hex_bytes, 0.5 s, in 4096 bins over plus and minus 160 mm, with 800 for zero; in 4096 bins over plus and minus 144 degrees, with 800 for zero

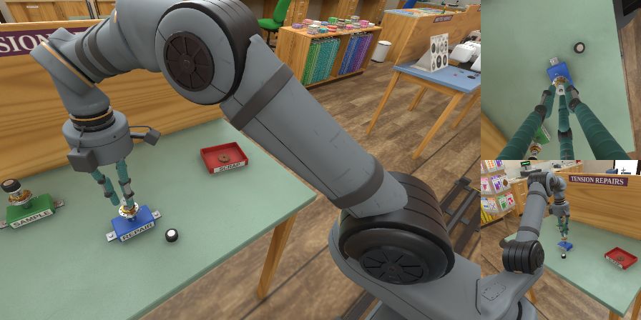R -236 426 347, 0 100 0, 84 0 -54, 22. Base. Camera 1400, 5 65 76, 100 -7 0

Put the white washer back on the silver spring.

7FF800832800800800E04800800800
